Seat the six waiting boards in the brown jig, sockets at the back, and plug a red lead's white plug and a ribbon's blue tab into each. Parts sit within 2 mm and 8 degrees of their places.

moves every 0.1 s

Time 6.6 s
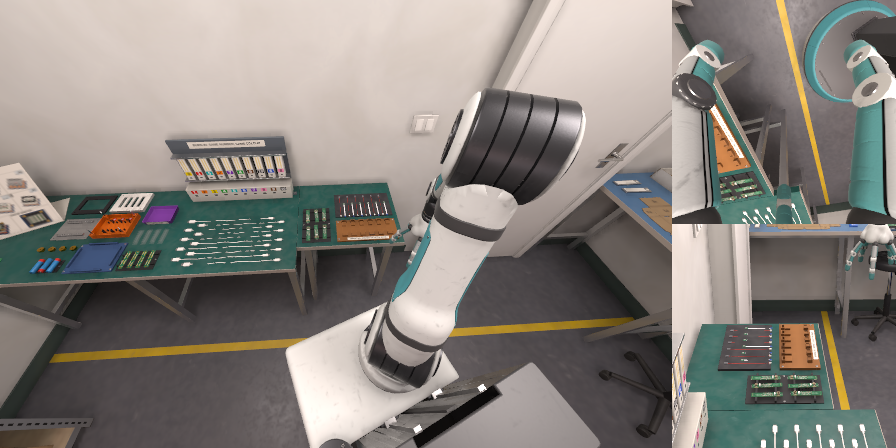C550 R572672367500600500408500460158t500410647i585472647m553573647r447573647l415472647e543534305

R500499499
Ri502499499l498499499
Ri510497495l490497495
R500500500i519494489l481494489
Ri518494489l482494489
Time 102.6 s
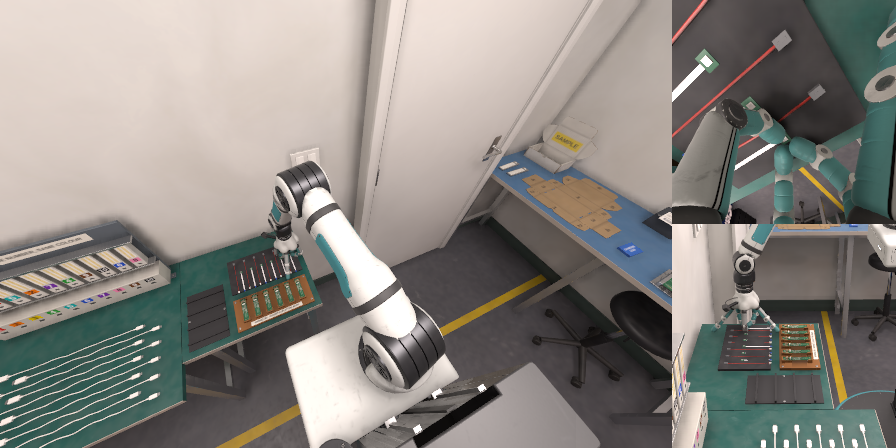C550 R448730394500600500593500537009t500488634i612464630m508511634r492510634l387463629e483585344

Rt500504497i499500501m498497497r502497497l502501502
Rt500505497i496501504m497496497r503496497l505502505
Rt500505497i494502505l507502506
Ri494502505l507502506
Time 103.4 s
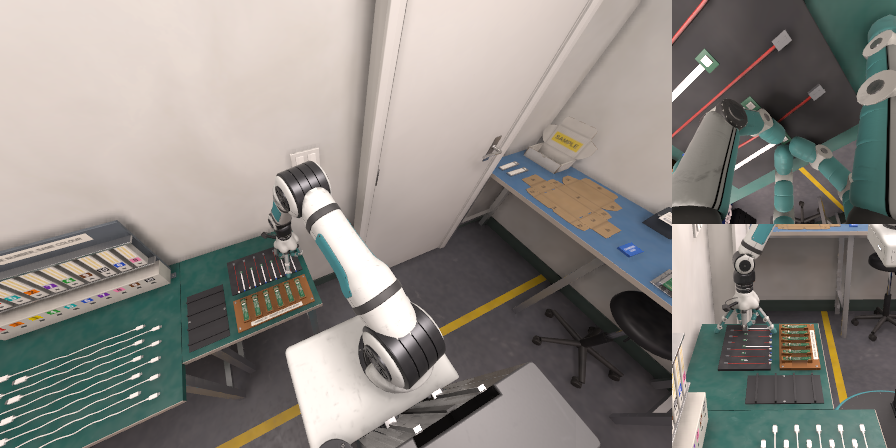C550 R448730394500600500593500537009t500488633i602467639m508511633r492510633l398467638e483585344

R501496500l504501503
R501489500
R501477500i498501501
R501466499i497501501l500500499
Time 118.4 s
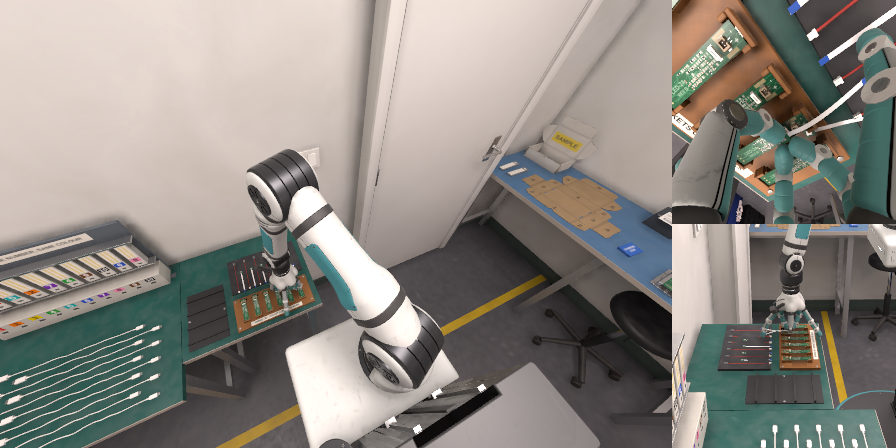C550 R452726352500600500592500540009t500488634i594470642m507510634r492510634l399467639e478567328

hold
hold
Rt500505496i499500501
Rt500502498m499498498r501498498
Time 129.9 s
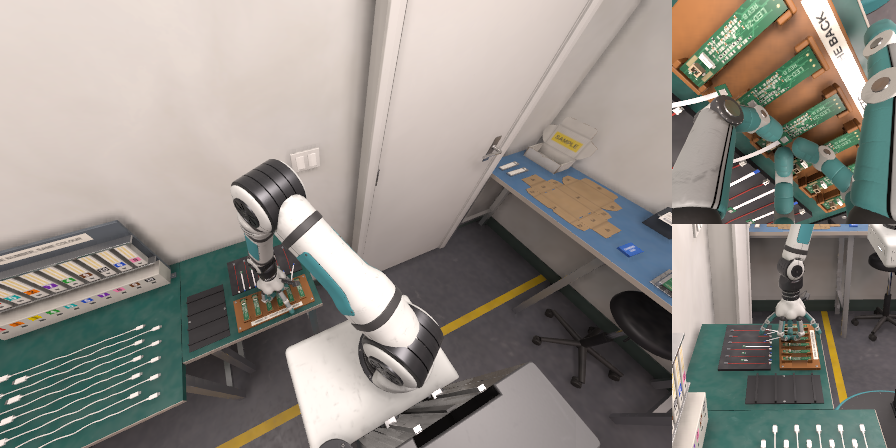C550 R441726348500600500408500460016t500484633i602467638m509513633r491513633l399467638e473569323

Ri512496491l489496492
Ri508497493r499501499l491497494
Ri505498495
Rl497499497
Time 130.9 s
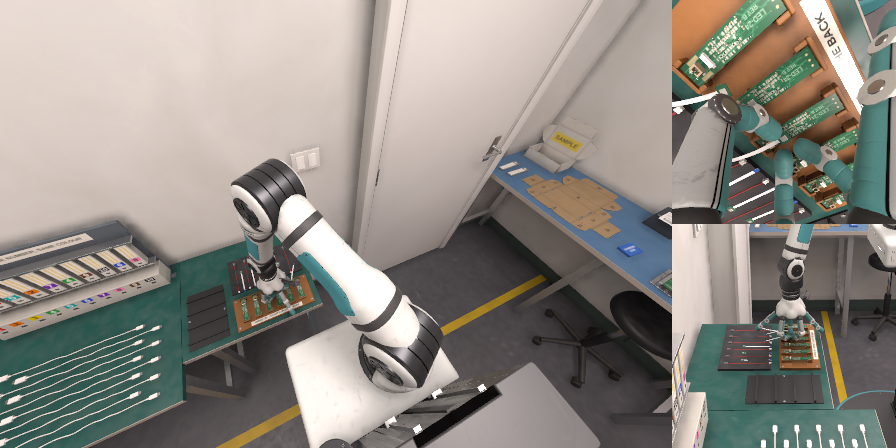C550 R441725347500600500408500460018t500483632i608465634m510514632r490514632l386463628e473569323

R500477501
R498471504
R487477520
R474489540
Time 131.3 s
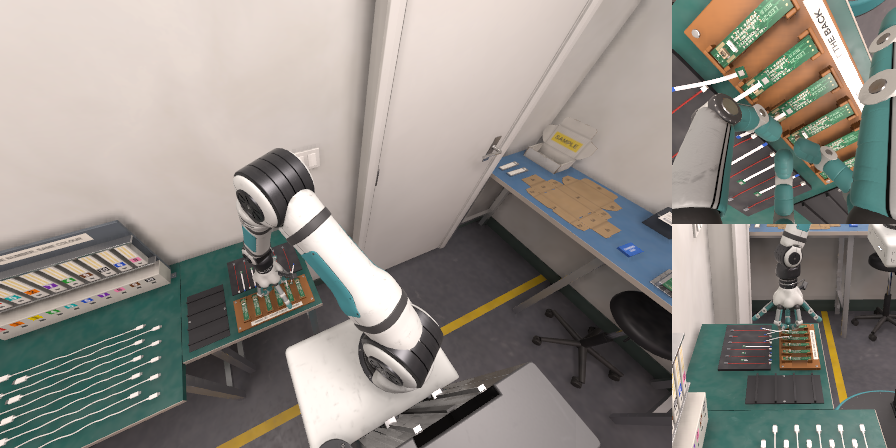C550 R438715352500600500408500460018t500483632i608465633m510514632r490514632l387463629e477563321

R466497552
R464501553
R466504549
R470508544501500501500
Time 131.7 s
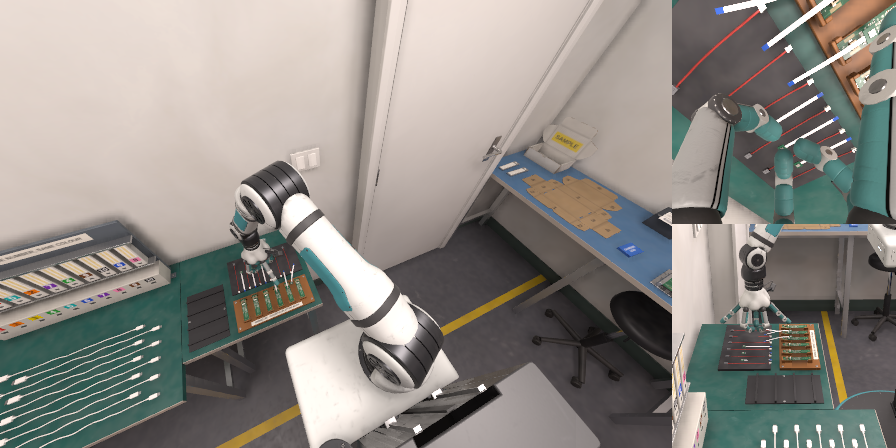C550 R423715374501600499408500460018t500483632i608465633m510514632r490514632l387463629e473576329

R481518529
R493526512
R499520502
hold
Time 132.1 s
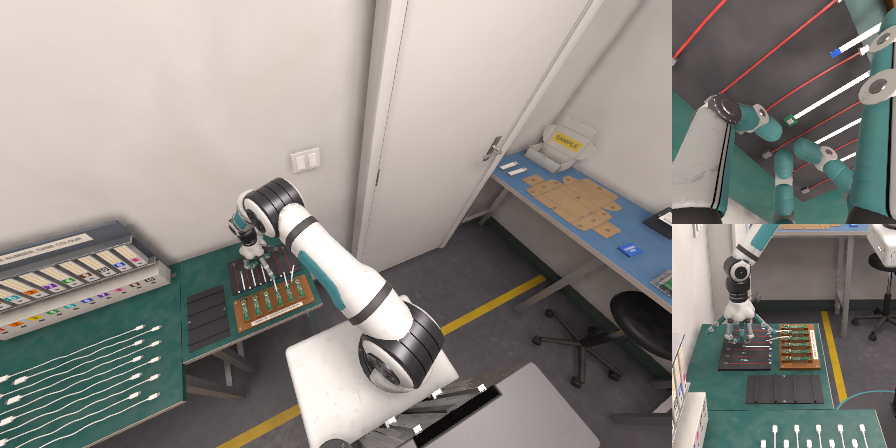C550 R417724382500600499408500460018t500483632i608465633m510514632r490514632l387463629e470589334

hold
hold
R502503498500499500500
R502507496500498500500
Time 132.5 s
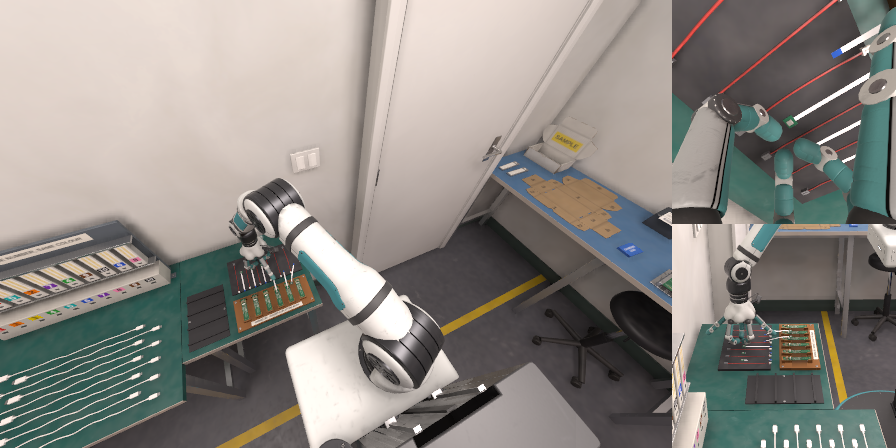C550 R417725382500600500409500459018t500483632i608465633m510514632r490514632l387463629e470589334

R502509495500498500500
R502508495500498500500
R502506496
R502504498
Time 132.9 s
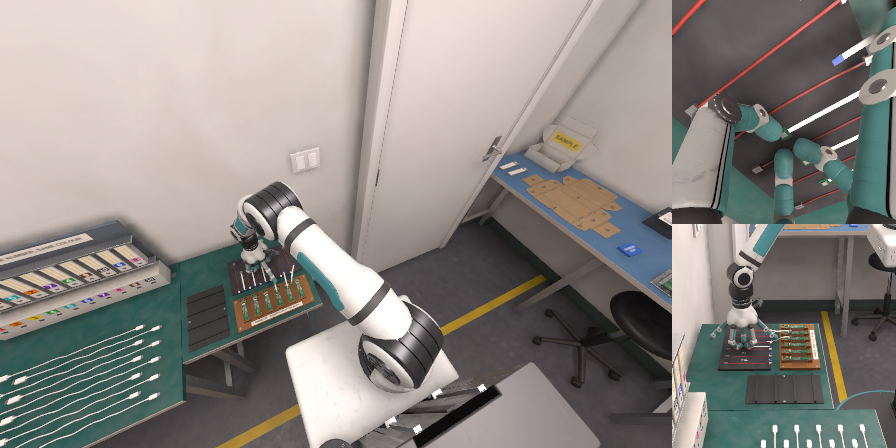C550 R418729380500600500410500457018t500483632i608465633m510514632r490514632l387463629e469591334

R501503500
R501502500
hold
Rt500501500m499499500r501499500
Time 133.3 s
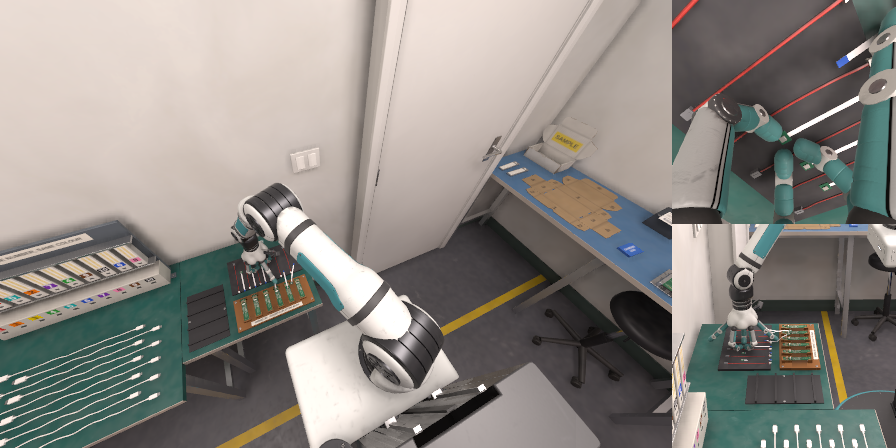C550 R418730380500600500410500457018t500483632i608465633m510514632r490514632l387463629e469592334

Rt500505500m497496500r503497500
hold
Rt500504500r503496500
Rt500504500m497496500r502496500
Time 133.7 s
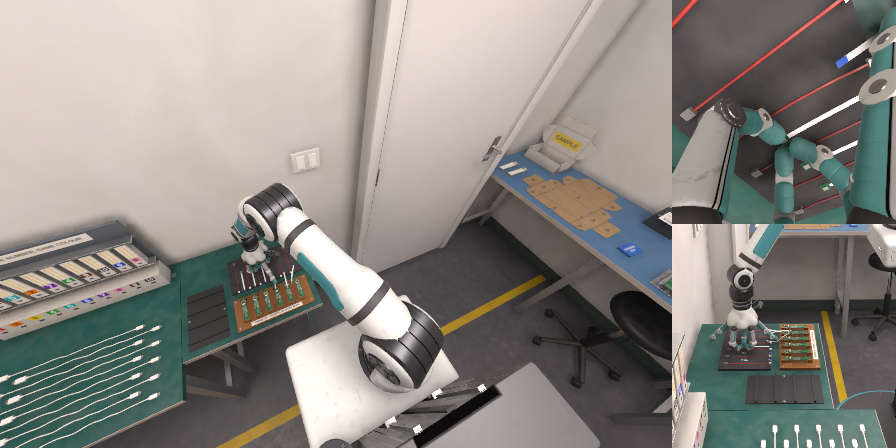C550 R418730380500600500410500457010t500488632i608465633m508510632r492511632l387463629e469592334

Rt500501500m499500500r500499500
Rt500503498i503499497m498498498r502498498l502500502
Rt500505497i499500501m497497497r502497497l505502505
Ri497501502l507502506
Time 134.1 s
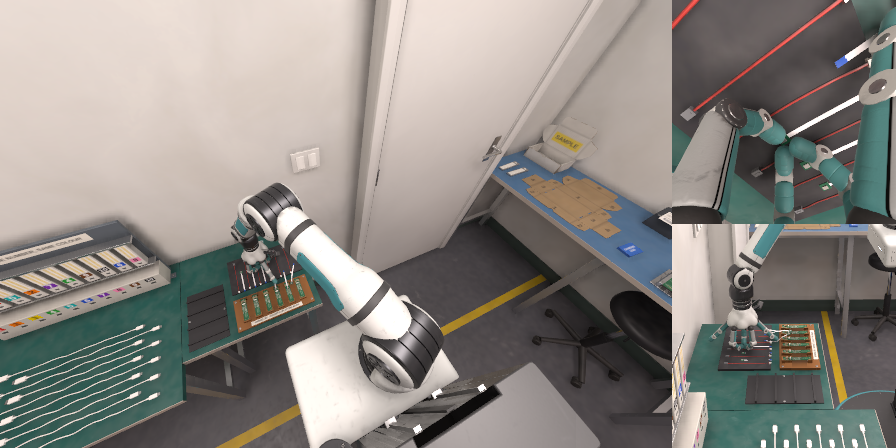C550 R418730380500600500410500457010t500488633i608465634m508510633r492511633l389464631e469592334

Ri496501503l507502506
Rt500504497l506502504
Ri494502504l505502504
hold
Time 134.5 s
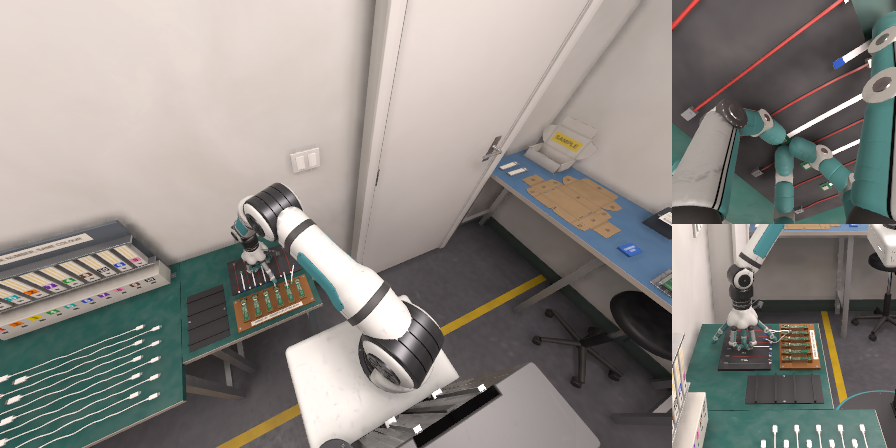C550 R418730380500600500410500457010t500488633i603467637m508511633r492511633l397467637e469592334

Ri495502504l505502504
Ri495501503l503501502
Ri496501502l501500500
Ri499500501
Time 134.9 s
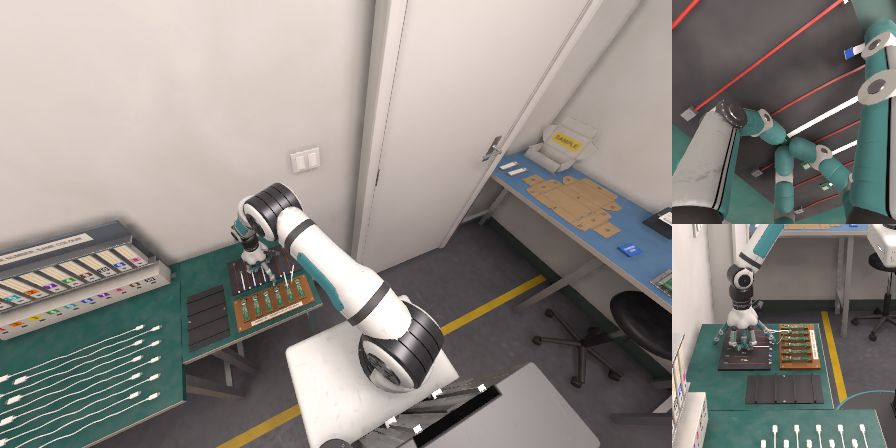C550 R418730380500600500410500457010t500488633i600468640m508511633r492511633l401468640e469592334

R501498500i496501502l502500501
R501493500i496501502l504501502
R501481500i499500501l505502503
R501469500i496501502
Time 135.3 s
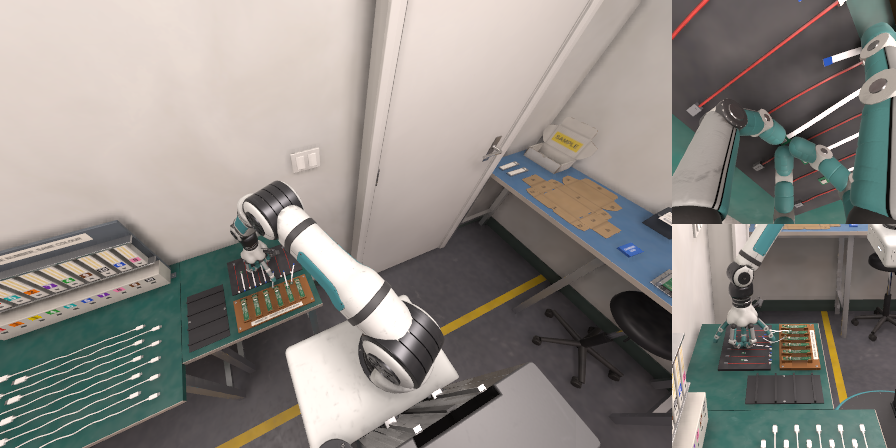C550 R418728380500600500410500457010t500488633i598468641m508511633r492511633l403468641e470589334

R502463498500502500500i498501501l503501502
R502462497500505500500i500500499
R504468493500518500500i499500500
R506477487500535500500i497501501
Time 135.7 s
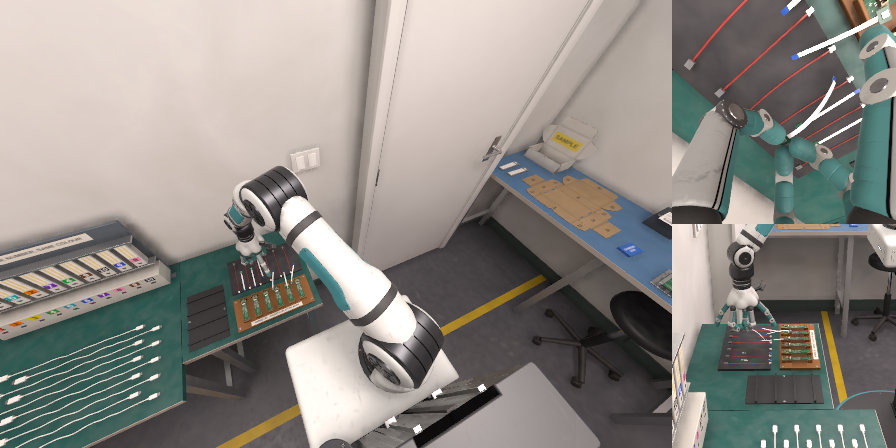C550 R418711379500600500405500469010t500488633i596469641m508511633r492511633l406470643e473577330

R507485483500545500500
R508492481499548500500
R508495481499548500500
R508496482500549500500
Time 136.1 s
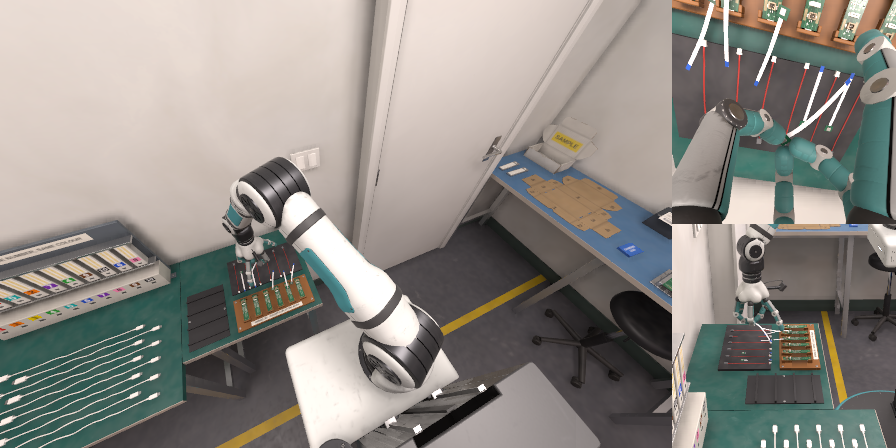C550 R421707372500600500405500531010t500488633i593470643m508511633r492511633l407470643e475570326

R508497482500549500500
R507497483500549500500
R507498483500549500500
R507499484500548500500
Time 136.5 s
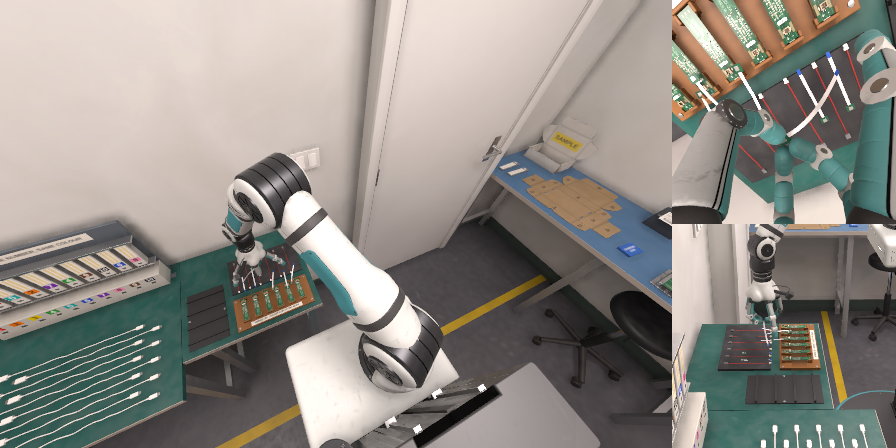C550 R424706363500600500460500592010t500488633i593470643m508511633r492511633l407470643e476566322

R507500484499548500500
R506500485499549501500
R506500485500550501500
R506501485500549500500
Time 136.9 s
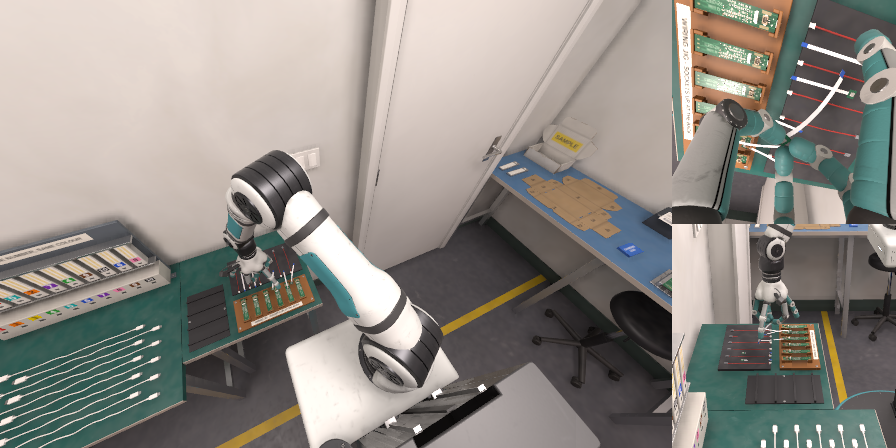C550 R426707358499600500525500597010t500488633i593470643m508511633r492511633l407470643e476563320

R506503485500549500500
R506505485500549500500
R507511485500539500500
R507518486500525500500
